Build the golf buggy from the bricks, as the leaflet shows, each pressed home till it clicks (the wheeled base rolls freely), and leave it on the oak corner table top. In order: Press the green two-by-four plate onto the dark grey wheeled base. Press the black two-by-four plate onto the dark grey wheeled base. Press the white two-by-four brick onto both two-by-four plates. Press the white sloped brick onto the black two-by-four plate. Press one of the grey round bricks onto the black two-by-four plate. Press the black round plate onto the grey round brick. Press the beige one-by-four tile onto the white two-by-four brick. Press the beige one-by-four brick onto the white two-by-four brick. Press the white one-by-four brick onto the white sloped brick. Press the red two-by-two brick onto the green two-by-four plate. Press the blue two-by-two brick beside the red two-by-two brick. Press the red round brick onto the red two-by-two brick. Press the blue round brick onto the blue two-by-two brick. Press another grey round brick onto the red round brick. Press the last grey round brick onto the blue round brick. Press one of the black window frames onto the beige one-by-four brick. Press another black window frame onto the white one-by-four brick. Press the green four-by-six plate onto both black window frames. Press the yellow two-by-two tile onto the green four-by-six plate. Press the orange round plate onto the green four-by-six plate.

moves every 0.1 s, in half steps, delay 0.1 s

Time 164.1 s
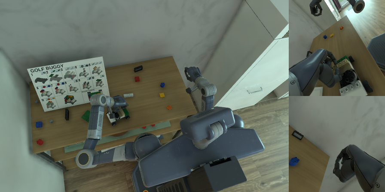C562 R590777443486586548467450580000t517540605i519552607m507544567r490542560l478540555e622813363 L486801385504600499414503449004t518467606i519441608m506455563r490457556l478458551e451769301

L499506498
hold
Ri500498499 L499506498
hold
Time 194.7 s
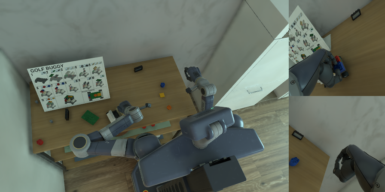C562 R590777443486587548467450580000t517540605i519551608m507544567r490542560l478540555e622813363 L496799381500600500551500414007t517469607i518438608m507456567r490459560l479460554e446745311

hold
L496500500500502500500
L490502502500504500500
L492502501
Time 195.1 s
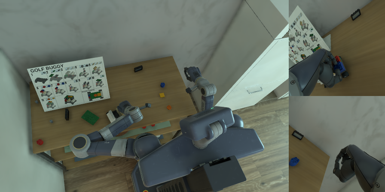C562 R590777443486587548467450580000t517540605i520551608m507544567r490542560l478540555e622813363 L496799381500600500550500414007t517469607i518438608m507456567r490459560l479460554e446745310

L496502500
Rt500502500
L499502498
L499504498
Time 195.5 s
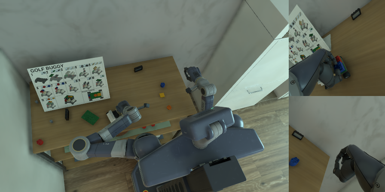C562 R590777443486587548467450580000t517540606i520551608m507544567r490542560l478540555e622813363 L494800381500600500550500413007t517469607i518438608m507456567r490459560l479460554e446745308

L501504497
L502502499
hold
hold
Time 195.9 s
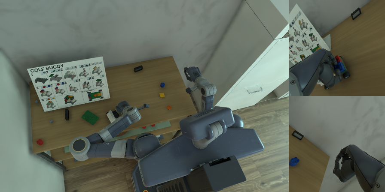C562 R590777443486586548467450580000t517540606i520551608m507544567r490542560l478540555e622813363 L494801381500600500550500413007t517469607i518438608m507456567r490459560l479460554e446745308

hold
Lt500499499i500502499
L501498497t500499500i500501500
L501496497t500502500i500499500
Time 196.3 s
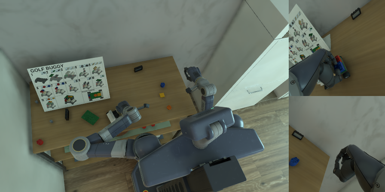C562 R590777443486587548467450580000t517540606i520551608m507544567r490542560l478540555e622813363 L494801381500600500550500413007t517469607i518438608m507456567r490459560l479460554e446745308

L502494499t500503500i500498500
L502488499t500502500
L502486499i500498500m500500503r500500502l500500502
L501490497t500499500m500500505l500501504
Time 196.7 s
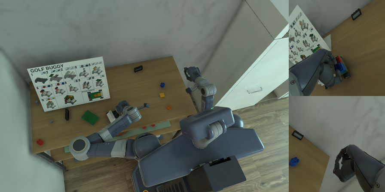C562 R590777443486587548467450580000t517540606i520551608m507544567r490542560l478540555e622813363 L494799381500600500550500413011t517472607i518436608m507456568r490459560l479460555e446744308

Lm500500505
Lm500500504r500500502
Rt501501499 L502500499l500500502
Lt500496500i500505500r500501504l501500502
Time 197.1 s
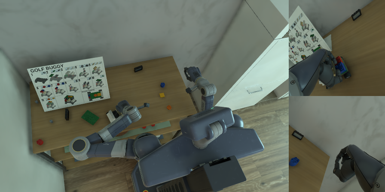C562 R590777443486587548467450580000t517540606i520551608m507544567r490542560l478540555e622813363 L494798381500600500550500413010t517471607i518435608m507456574r490459563l478461558e446744308

Lt500495500
Li500505500
L499498498i501506500
L499498498500498500500
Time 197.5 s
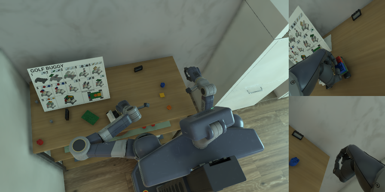C562 R590777443486587548467450580000t518540606i520551608m507544567r490542560l478540555e622813363 L494798381500600500550500413002t517466607i518441608m507456574r490460566l479461560e446744308

L500500500t501499500i501506500
Lt500498499i500506499
Lt500497499i500505499
L499500498t500497500
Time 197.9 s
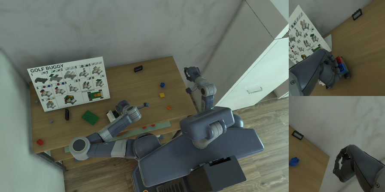C562 R590777443486587548467450580000t518540606i520551608m507544567r490542560l478540555e622813363 L494799381500600500550500414000t517464606i519448608m507456574r490460566l479461560e446745308

L499504498t500497500i500501500
L501508497t500496500
L501510497t500496500
L502510499t500495500
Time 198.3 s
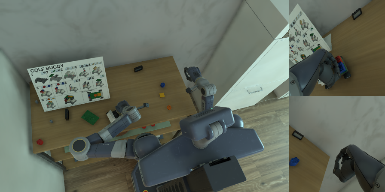C562 R590777443486587548467450580000t518540606i520551608m507544567r490542560l478540555e622813363 L494800381500600500550500414000t517461606i519448608m507456574r490460566l479461560e446746307

L501512497t501498499i501503499
L499516498t501495497i501507496m500500498r500500498l500500498
L499518498t501491494i502511493m500500497r500500497e501500504
L501518497t501490494i502511494m500500497l501500497e499500503
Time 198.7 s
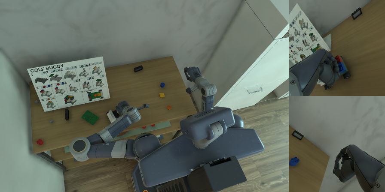C562 R590777443486586548467450580000t518540606i520551608m507544567r490542560l478540555e622813363 L494801382500600501550501414000t518460605i519449606m507456572r490460564l479461558e446746308

Lm500500497r500500497e501508502
Li502510495m500500497r500500497l501500497
L500510496t501490495m500500497
L500504496m500500497r500500497l500500498
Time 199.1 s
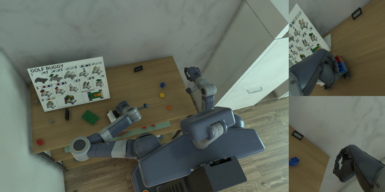C562 R590777443486586548467450580000t518540606i520551608m507544567r490542560l478540555e622813363 L494801382500600501550501414000t518460605i520450606m507456568r491460561l479461555e446746308

L500500496m500500497r500500497l500500498
L500498496m500500497l500500498
L501496497m500500497r499499498l500499498
L501496497t502491495i502508495l500499498
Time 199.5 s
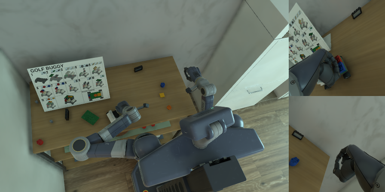C562 R590777443486587548467450580000t518540606i520551608m507544567r490542560l478540555e622813363 L494801381500600500550500414000t517460606i520450607m507456565r491460558l479460553e446745308

Lt502490495i502509495m500499498
Lt502489494i502510494r500499499l500499499
Lr500499499l500499499
Lt502488494r500499499
L501494497500498500500i502509494
L499474496500496500500t501494496i501504496m500501502r500500501l500500501
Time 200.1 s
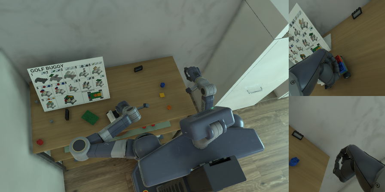C562 R590777443486586548467450580000t518540606i520551608m507544567r490542560l478540555e622813363 L493801381500600500550500414000t518460606i520450607m507455563r490459556l478459551e446745307

L490452491500490500500t500504499i499493499m500501504r500501506l501501503
L472442479500470500500t500511500i498485501m499501509l501502507e501462491
L454442464500448500500i498485501m499499508e503458490
L440454457500438500500t500509501m500500506r500500502
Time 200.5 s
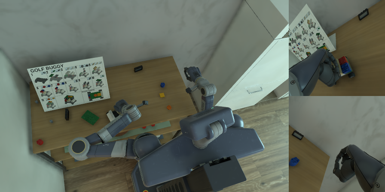C562 R590777443486586548467450580000t518540606i520551608m507544567r490542560l478540555e622813363 L489790378500600500565500424002t518466606i518440607m506457569r490460562l479460556e446738305

L434468453500434500500m500500503r500500502l500500502e505464474
L429480451498432501500r500500502e512432470
L426488450498434501500m500500501r500500502l500500501e514442464
L424494450500434500500i500501500r500500502e511472463
